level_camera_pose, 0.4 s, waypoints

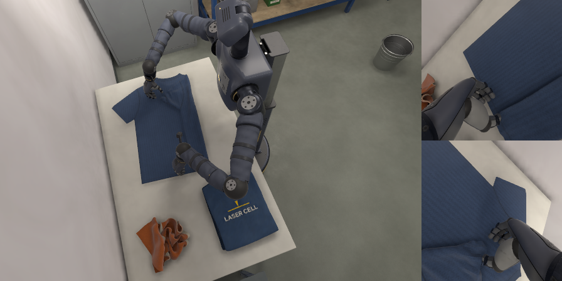R -370 1257 923, 41 90 15, -84 44 -31, 38, tips 15 20 124, 21 73 125, 4 73 125, -12 74 122, -28 76 110. L -174 1265 464, 42 90 10, 88 -43 22, 37, tips 15 -21 124, 21 -73 125, 4 -73 125, -12 -73 122, -28 -76 110. Base. Camera 2113, -3 90 43, 100 4 0
R408814481541590515416544469038t500500500i500500500m500500500r500500500l500500500 L457816366542590510588457522037t500500500i500500500m500500500r500500500l500500500 B500500500

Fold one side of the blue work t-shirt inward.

R396811477530594513414533462049t500493500i500506500m500507500r500507500l500506500 L446813364530595507592469522042t500502500i500497500m500497500r500498500l500498500
